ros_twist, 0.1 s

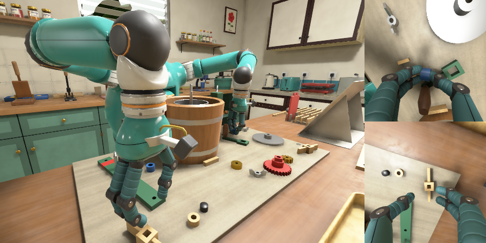R 623 -396 95, -1 0 -100, 20 -98 0, 42, tips 0 -30 146, 12 29 147, -12 29 147. L 471 151 52, -5 2 -100, 86 -51 -6, 10, tips 0 13 145, 12 -14 147, -12 -14 146. Base. Camera 825 -518 296, -69 67 -28, 69 72 0

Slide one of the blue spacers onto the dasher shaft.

right_twist: {linear: {x: 0.000, y: 0.000, z: 0.000}, angular: {x: 0.00, y: 0.00, z: 0.00}}
right_gripper: {position: 0.042}
right_thumb: {thumb_x: 0.000, thumb_y: 0.000, thumb_z: 0.000}
right_index: {index_x: 0.000, index_y: 0.000, index_z: 0.000}
right_middle: {middle_x: 0.000, middle_y: 0.000, middle_z: 0.000}
left_twist: {linear: {x: 0.048, y: 0.058, z: 0.005}, angular: {x: 0.00, y: 0.00, z: -1.29}}
left_gripper: {position: 0.000}
left_thumb: {thumb_x: 0.000, thumb_y: 0.000, thumb_z: 0.000}
left_index: {index_x: 0.000, index_y: 0.000, index_z: 0.000}
left_middle: {middle_x: 0.000, middle_y: 0.000, middle_z: 0.000}
cmd_vel: {linear: {x: 0.000, y: 0.000}, angular: {z: 0.00}}
